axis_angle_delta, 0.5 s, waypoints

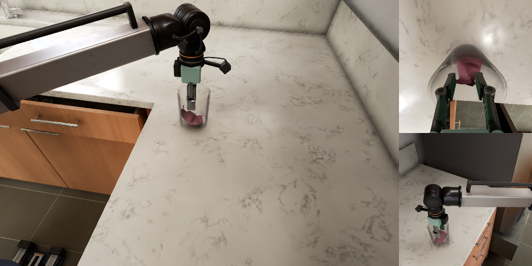R 868 582 1072, 0 0 -100, 13 -99 0, 37. Camera 967 39 1504, -9 69 -72, 99 15 2

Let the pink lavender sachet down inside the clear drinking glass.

position: -0.9 -0.2 8.1; rotation: 0.16 -0.98 -0.10 5.4
